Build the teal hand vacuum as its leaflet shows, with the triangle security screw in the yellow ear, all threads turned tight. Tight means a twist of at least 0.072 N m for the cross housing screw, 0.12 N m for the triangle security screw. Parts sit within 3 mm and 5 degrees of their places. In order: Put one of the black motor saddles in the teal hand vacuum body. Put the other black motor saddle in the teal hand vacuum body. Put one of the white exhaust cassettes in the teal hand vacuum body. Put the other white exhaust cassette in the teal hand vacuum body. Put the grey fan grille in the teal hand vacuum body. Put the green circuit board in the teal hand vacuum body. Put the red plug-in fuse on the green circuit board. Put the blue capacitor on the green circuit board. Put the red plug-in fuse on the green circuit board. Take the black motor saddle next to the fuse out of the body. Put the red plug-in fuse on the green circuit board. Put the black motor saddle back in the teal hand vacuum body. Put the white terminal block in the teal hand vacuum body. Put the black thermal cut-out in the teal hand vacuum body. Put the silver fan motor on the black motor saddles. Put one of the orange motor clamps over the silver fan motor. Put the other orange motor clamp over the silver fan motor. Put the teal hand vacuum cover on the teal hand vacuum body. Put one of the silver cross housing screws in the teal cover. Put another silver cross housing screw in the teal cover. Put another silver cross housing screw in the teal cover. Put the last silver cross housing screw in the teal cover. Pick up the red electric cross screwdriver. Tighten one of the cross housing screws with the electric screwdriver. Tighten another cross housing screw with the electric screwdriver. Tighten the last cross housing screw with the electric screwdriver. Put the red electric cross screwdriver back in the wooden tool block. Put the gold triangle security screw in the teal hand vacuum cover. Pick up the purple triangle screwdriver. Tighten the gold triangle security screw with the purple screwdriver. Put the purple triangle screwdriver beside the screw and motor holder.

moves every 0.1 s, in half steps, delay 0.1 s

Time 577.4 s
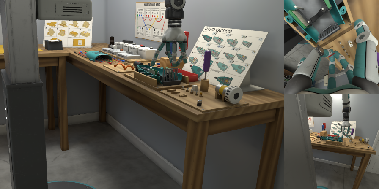C516 R537555564505600493552491415004t500495643i589471645m506511648r494511648l411471646e481406562

R526516415495500497500
R526518415496500495500
R524522416496500495500t499512492m492488492r509487491
R523526418495500497500
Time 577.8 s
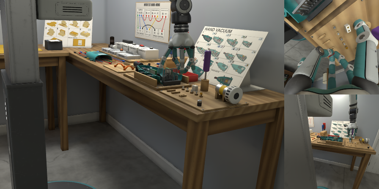C516 R543560545507599490552487415004t500496643i589471645m506511648r494511648l411471646e485411553

R521534424495500497500
R520538430496502495500
R514540443
R511540460497500498500
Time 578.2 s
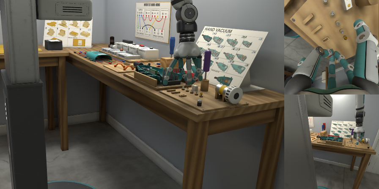C516 R548568530509599487551485415004t500496643i589471645m506512648r494511648l411471646e490419545

R505536477
R500530488
R499516494
hold
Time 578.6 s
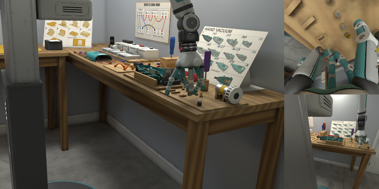C516 R549575526509599486551483416004t500496643i589471645m506512648r494511648l411471646e493424543

hold
hold
Rt499512491
hold
R496498502
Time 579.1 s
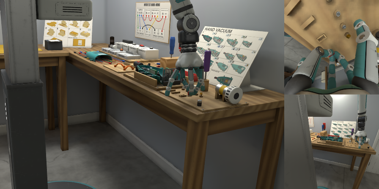C516 R549575526509599486551483416004t500496642i589471645m506512648r494512648l411471646e493424543

hold
hold
R499498502
hold
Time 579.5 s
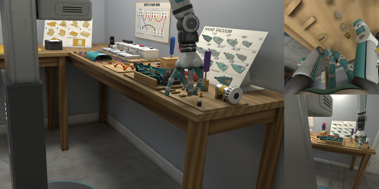C516 R549575527510599486551483416004t500497642i589471645m506512648r494512648l411471646e493424543

R497498501
R498502499
R498506499498500499500
R498510499
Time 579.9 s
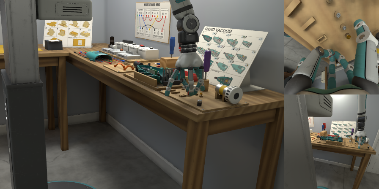C516 R549576526510598486551483416004t500497642i589471645m506512648r494512648l411471646e493425543

R497508501
R497504501
R497502501
R498502499
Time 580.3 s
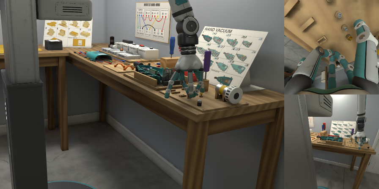C516 R549577527510598485551482416004t500497642i589471645m506512648r494512648l411471646e494426543

R498502499
hold
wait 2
Rt499512492m491488492r509487491
hold
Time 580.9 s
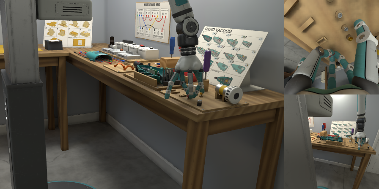C516 R549578526510598485551482416004t500497642i589471645m506512648r494512648l411471646e494426543

hold
Rt499506496m495494496r505493496
R498500499t500499500m500499500r500499500
Rm500499500r500500499
